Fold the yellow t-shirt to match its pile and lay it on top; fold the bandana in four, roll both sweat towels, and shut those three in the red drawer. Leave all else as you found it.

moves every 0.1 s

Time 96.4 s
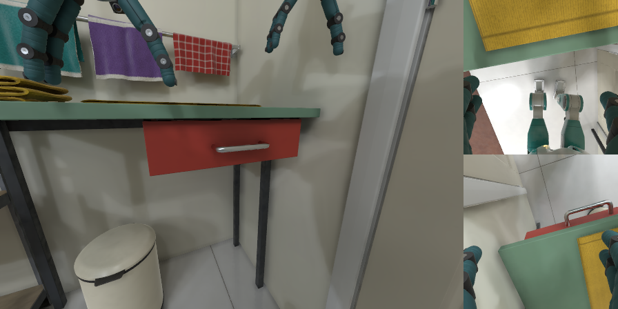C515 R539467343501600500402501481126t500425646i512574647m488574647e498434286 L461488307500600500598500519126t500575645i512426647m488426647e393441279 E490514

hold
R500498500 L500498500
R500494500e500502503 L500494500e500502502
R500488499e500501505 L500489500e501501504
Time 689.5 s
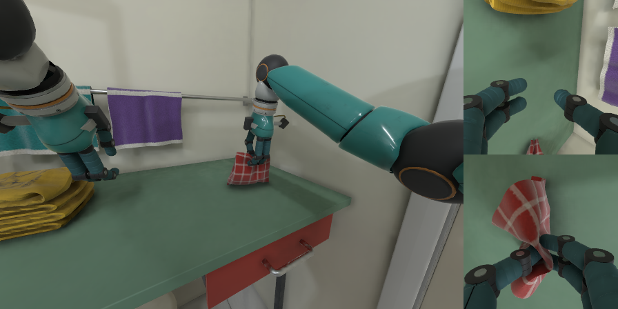C515 R518536365487594533535535413000t500494643i512507645m488507645e566515295 L440522324479571568479429567029t500523645i512477647m488477647e389481245 E486514

R504513489509498504500e531519487
R505514490509499504500e530517487
R505513491510499505500e529515485
R504514492510499505500e525517482
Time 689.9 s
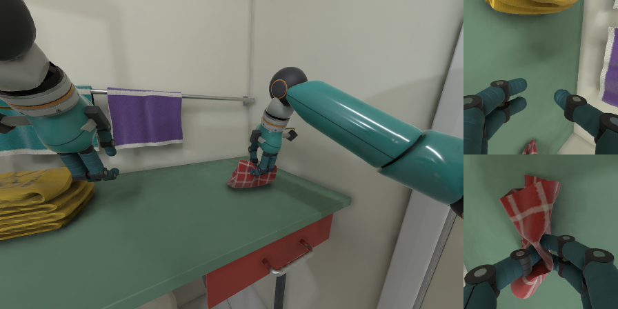C515 R520541361481587546534549420000t500494643i512507645m488507645e579523289 L440523324479571568479429567029t500523645i512477647m488477647e389481245 E486514

R504514492510500505500
R503515493510500504500
R503514494511500504500
R503515494510500505500
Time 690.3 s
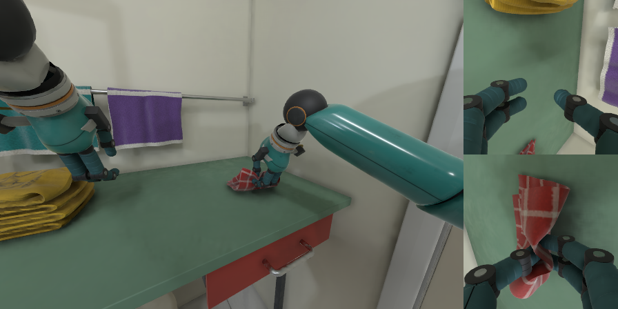C515 R521547359476577559530564429000t500494643i512507645m488507645e587531280 L440523324479571568479429568029t500523645i512477647m488477647e389481245 E486514

R503515495509500505500
R502509497506500503500
hold
hold
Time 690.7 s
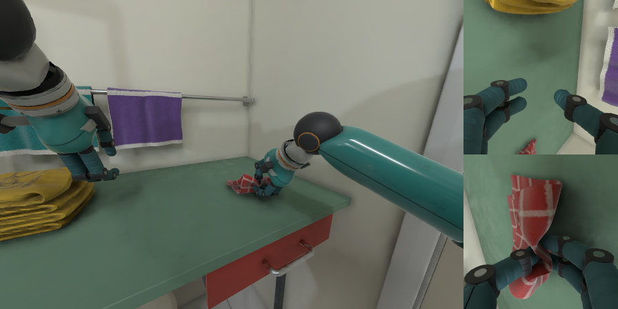C515 R522551357472570565527571435000t500494643i512507645m488507645e591536274 L440523324479571568479429567029t500523645i512477647m488477647e389481245 E486514

hold
hold
hold
R501500498500500499500
R502501496499500499500
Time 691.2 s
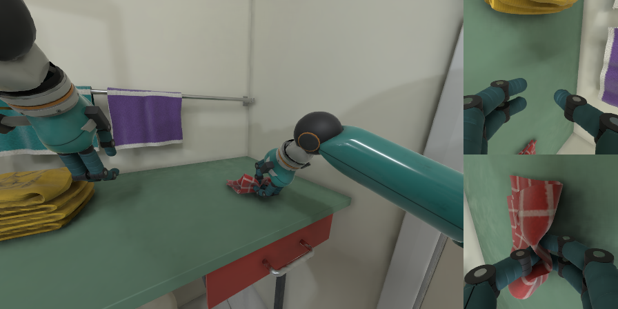C515 R522551357473571565528571435000t500494643i512507645m488507645e591536274 L440523324479571568479429567029t500523645i512477647m488477647e389481245 E486514

R502501494
R503500494499500500500
R503501495498500499500
R502501495
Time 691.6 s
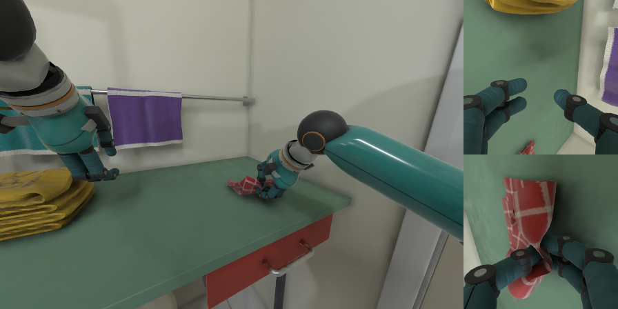C515 R524551354473573563528569433000t500494643i512507645m488507645e592536273 L440523324479571568479429567029t500523645i512477647m488477647e389481245 E486514

hold
R500500499
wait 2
R501499499t500513493i500489495m500488495
Rt500504498i500497498m500497498
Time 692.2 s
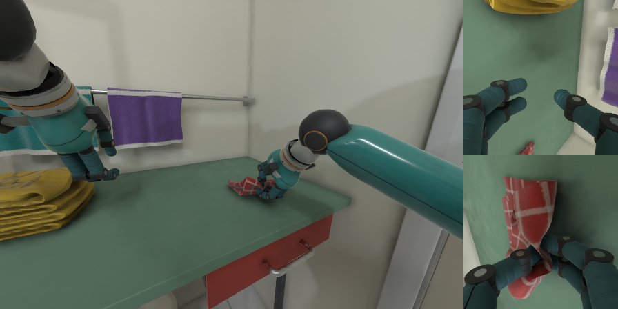C515 R524551353473573563528569433000t500494643i512507645m488507645e593536273 L440523324479571568479429567029t500523645i512477647m488477647e389481245 E486514

R501499499t500492502i500507501m500506501
R501499499t500488503i500510502m500509502
R501499498t500487503i500510502m500510502
Rt500494502i500505501m500506501
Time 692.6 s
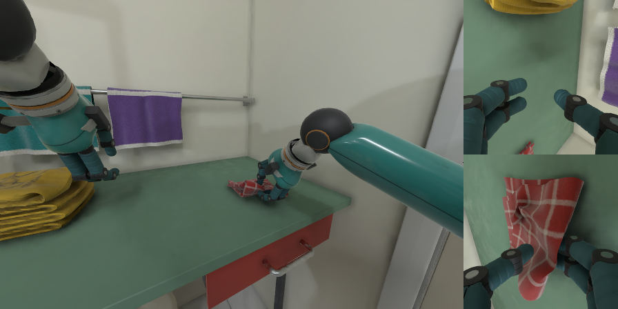C515 R524551353473573563528569433017t500482645i512516647m488516647e593536273 L440523324479571568479429567029t500523645i512477647m488477647e389481245 E486514

R501499499t500498500m500502500
R501499499
Rt500501500
R500500499
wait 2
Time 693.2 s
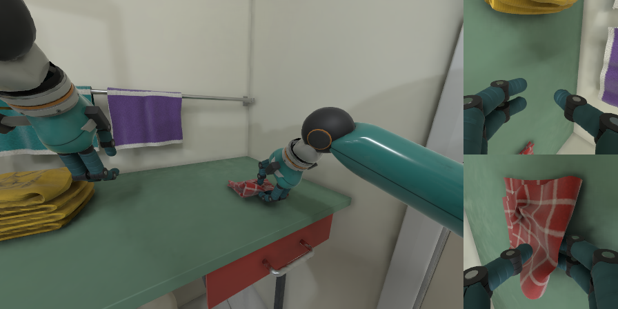C515 R524550352473573563528569433017t500483646i512517647m488517647e594536272 L440523324479571568479429567029t500523645i512477647m488477647e389481245 E486514

R503500495e501503496
R505500490e504505493
R506500488e506504492
R506499489
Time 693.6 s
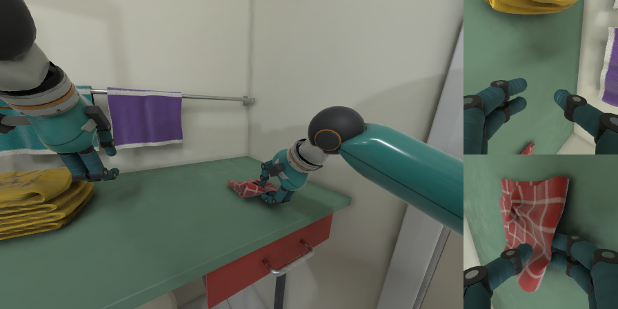C515 R526550349473573563528569433017t500483646i512517647m488517647e595537270 L440523324479571568479429568029t500523645i512477647m488477647e389481245 E486514

R506498489499500500500
R505498489498500499500
R504494491498500499500
R503491493497500499500
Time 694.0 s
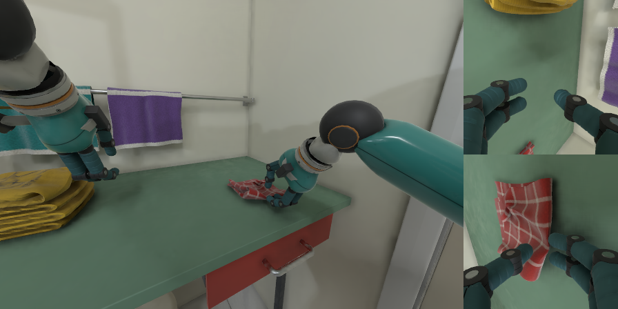C515 R529549344474574562529567432017t500483646i512517647m488517647e598537268 L440523324479571568479429567029t500523645i512477647m488477647e389481245 E486514

R502488496
R501488498498500499500
R500492499
hold
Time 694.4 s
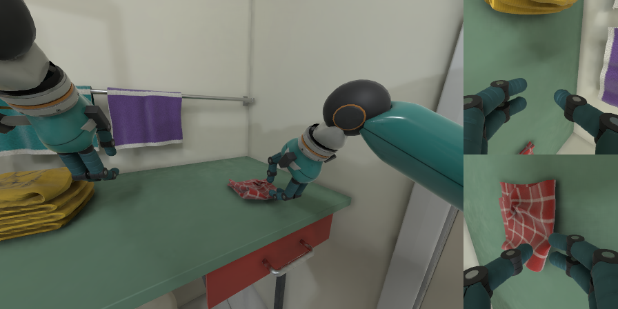C515 R529544343475576560530565430017t500483646i512517647m488517647e598535271 L440523324479571568479429567029t500523645i512477647m488477647e389481245 E486514

hold
R499497500498505506500t500496500i500504500m500503500 Lt500504500i500496500m500497500
R498494500497511511500t500488500i500512500m500512500e489510494 Lt500513500i500488500m500488500
R497494500497513513500t500480500i500520500m500520500e486512493 Lt500520500i500480500m500480500
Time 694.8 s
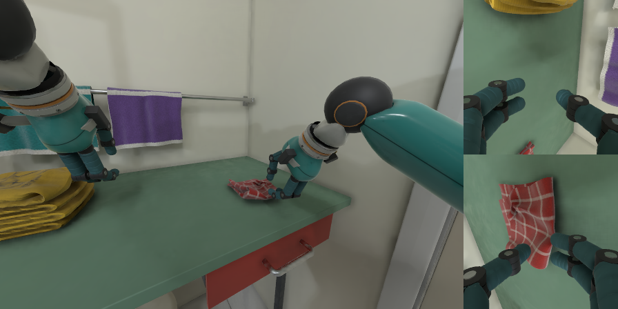C515 R529543343473575560518565426025t500478646i512521647m488520647e596537270 L440523324479571568479429567038t500528646i512473647m488473647e389481245 E486514

R496494500497513514500t500475500i500525500m500524500 Lt500525500i500475500m500475500
R496494500497513514500t500475500i500525500m500525500
R496492500497513513500 Li500490499
R495493500497513513500t500492499
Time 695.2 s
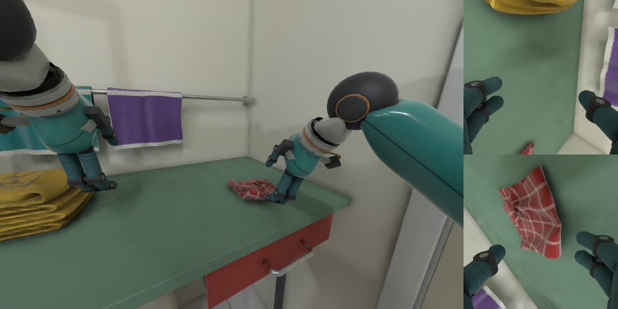C515 R527540343470573562490562422082t500449646i512549647m488548647e590541268 L440523324479571568479429568085t500552646i512449647m488450647e389481245 E486514

R495493501497513513500
R495493501497513514500
R494492502497513514500e480509496
R494493502497513513500e479508496
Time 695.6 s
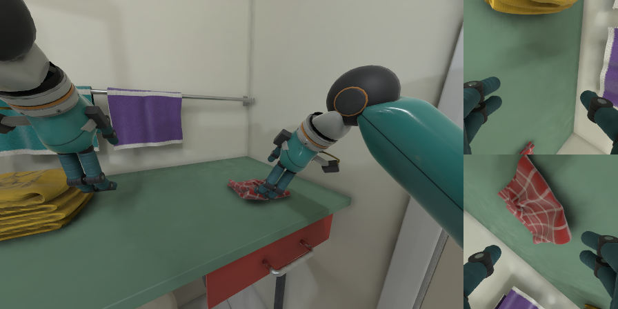C515 R524537343468569564463553424087t500447645i512552647m488552647e583545266 L440523324479571568479429567087t500553646i512448647m488449647e389481245 E486514

R494493502497513513500e480507496
R493492502497513513500e480505496
R493493501497513513500e480505496
R493492502497513514500e480504496
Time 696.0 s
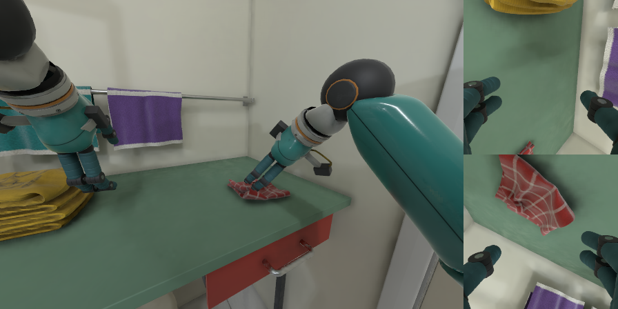C515 R521534344468566568439540432087t500447645i512552647m488552647e574547264 L440523324479571568479429567087t500553646i512448647m488449647e389481245 E486514

R493494502497512514500e479504496
R494493502497511514500 L500500500502500500500
R495494502496509515500 L500500500504500501500
R495494502496508516500 L501500501505500502500
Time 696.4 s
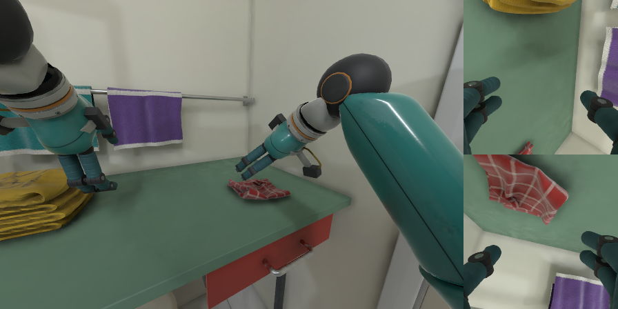C515 R518531345465563569421520442087t500447645i512552647m488552647e566549262 L440523324479569570480427565087t500553646i512448647m488449647e389482245 E486514

R496496502496507517500 L502500502506500502500
R496497503496507517500 L502501502506500502500
R495496503497507517500e482504490 L502500502506500502500
R494495503497507517500e481503490 L503499504507500502500
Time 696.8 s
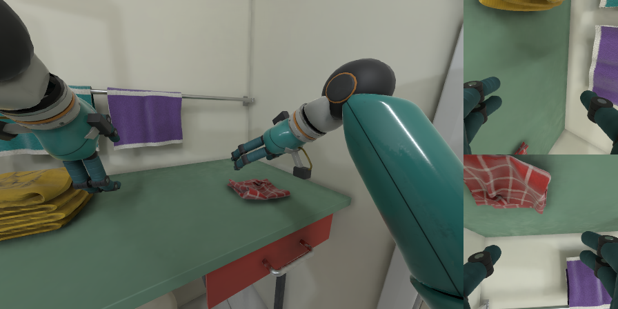C515 R516529346457557570413496450087t500447645i512552647m488552647e559550258 L441522325477561576482421559087t500553646i512448647m488448647e389484245 E486514

R494495503496507517500e483502491 L504499505507500502500
R495495504496506517500e483501491 L504499505506500502500
R494496504497506517500e483501491 L504500506506500502500
R494496504497507517500e483501491 L505499507507499502500
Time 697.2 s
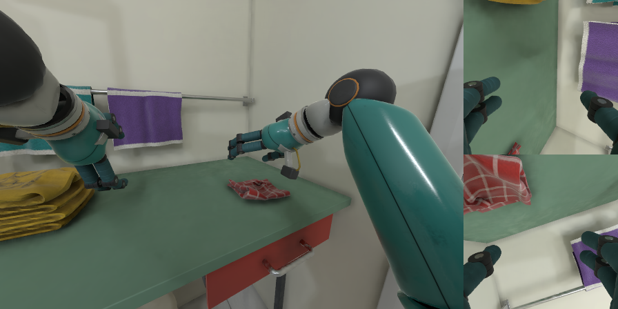C515 R513527348450549571413470460087t500447645i512552647m488552647e552551255 L443522328475553581485415551087t500553646i512448647m488448647e391487246 E486514

R494496505496507517500e482500491 L505499507507499502500
R493495505496507517500 L506498508506500502500
R493495505497507517500 L506499509506500502500
R493496505497507517500e493501493 L506499509506500502500
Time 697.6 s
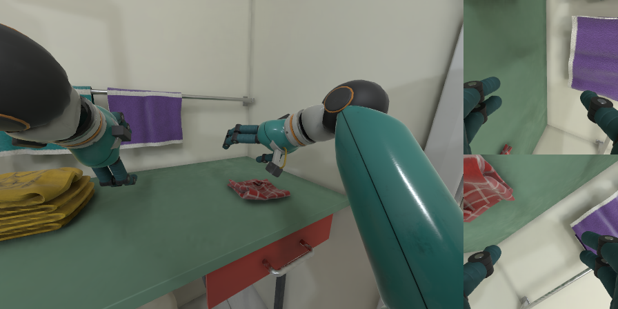C515 R510524350447540574421446472087t500447645i512552647m488552647e544550251 L445521332473544586487410542087t500553646i512448647m488448647e394489249 E486514

R492496505497506517500e498502495 L507499509507500502500
R492495506496506517500e500502496 L507498510507500502500
R492495506496507518500e503502497 L507498511506500501500
R492496506497507518500e502502496 L507498511506500501500
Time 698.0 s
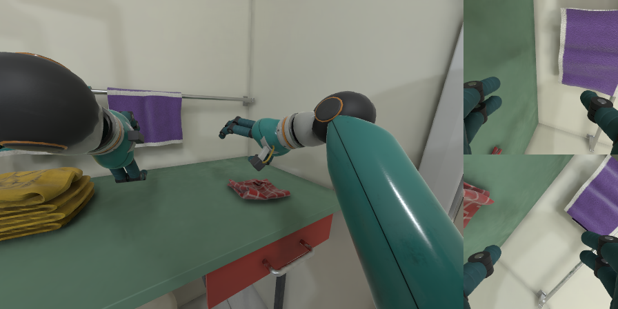C515 R507522353445530578435425483087t500447645i512552647m488552647e544551249 L448520336472535590490406533087t500553646i512448647m488448647e397492252 E486514

R492497506496507517500e499502495 L508499511507500502500
R491495506496506517500e499501498 L508497511507500502500
R491494507497506517500e501501498 L509497512506500502500
R491496507497507517500e502501498 L509499512506500502500
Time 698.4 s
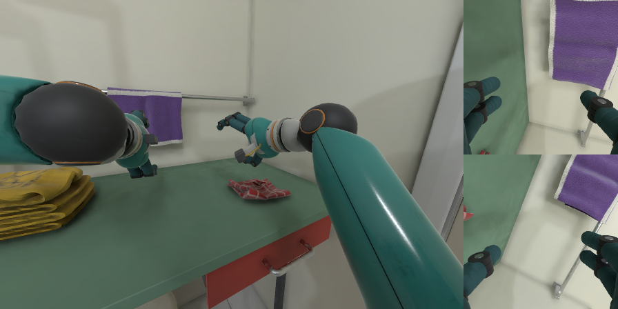C515 R503520356447521582456410494087t500447645i512552647m488552647e544551248 L452519341471525592493403524087t500553646i512448647m488448647e402494255 E486514

R491495507497507517500e500500499 L509498512507500502500
R491496506496507517500e498500499 L509498512507500502500
R490495506496507518500e496499499 L508498513506500502500
R490494507496506518500e493498500 L508498513506500502500
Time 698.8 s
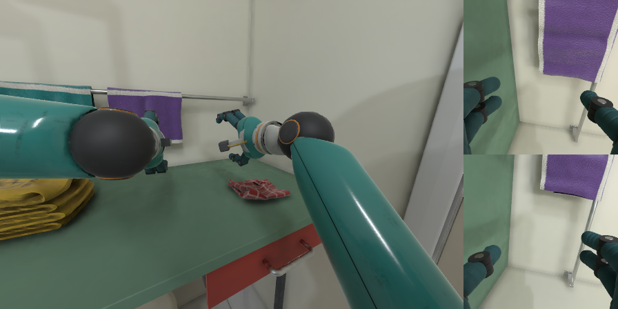C515 R499518359452513587481402504087t500447645i512552647m488552647e543551248 L455518347470515594496401514087t500553646i512448647m488448647e407496258 E486514

R491495507497506516500e492497500 L509498511506501502500
R494498504498504510500e495498499 L505499507
hold
L500500500500500500500
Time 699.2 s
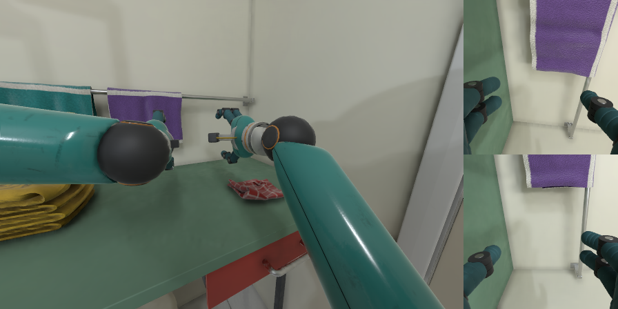C515 R496516360455508589497400508087t500447645i512552647m488552647e541550248 L457517350471509595498400509087t500553646i512448647m488448647e410497260 E486514

hold
hold
Re508502504
Re516503508
